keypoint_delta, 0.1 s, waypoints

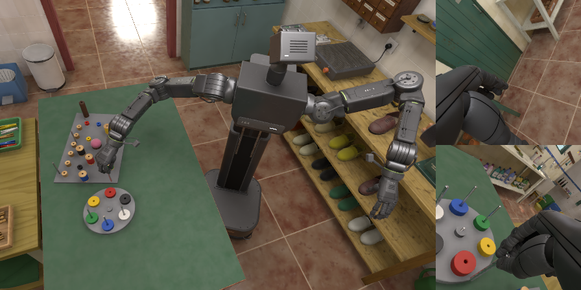R -321 1012 596, -10 99 -14, -49 -17 -85, 0, tips 12 35 104, 20 45 105, 5 47 105, -8 34 55, -18 33 49. L 640 823 420, 0 100 0, 18 0 98, 81, tips 13 10 103, 18 -89 104, 3 -90 105, -11 -90 102, -24 -88 86. Base. Camera 1156, 10 79 60, 99 -12 0

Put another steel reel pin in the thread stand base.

R552514430506501503506500493t500502499i500499500m500498499r500500500l500500500 L500500500 B500500500
